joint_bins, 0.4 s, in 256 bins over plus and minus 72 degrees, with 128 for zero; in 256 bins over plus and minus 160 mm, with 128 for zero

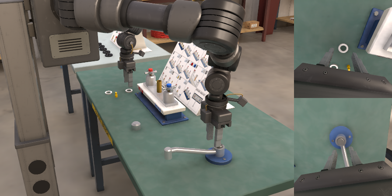R joints 89 52 -122 107 -58 -10 -37, 440 -381 937, 0 0 -100, -1 -100 0, 37. L joints 80 41 -121 123 -61 -26 -12, 357 280 910, 0 0 -100, 1 -100 0, 56. Torso joints 885. Base. Camera -68 -1150 1505, 31 85 -42, 94 -35 -2

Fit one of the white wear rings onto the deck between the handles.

128 128 128 128 128 128 128 86 127 128 126 125 131 127 125 130 128 128 128 128
